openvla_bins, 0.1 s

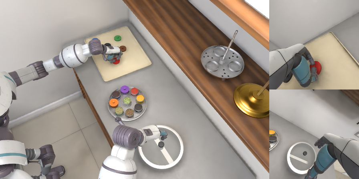R 66 249 1127, 0 54 84, 92 -34 21, 119, tips 21 -14 152, 30 130 154, 6 130 155. L -139 -221 1732, 6 50 86, -76 58 -28, 1, tips 24 -41 133, 27 -70 135, 9 -54 85. Base. Camera 1353, 0 -54 -84

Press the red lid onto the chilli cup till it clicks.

128 128 128 128 128 128 255 128 128 128 128 128 128 128 128 128 130 126 117 128 128 129 0 128 128 128 128 128 128 128 128 126 128 128 128
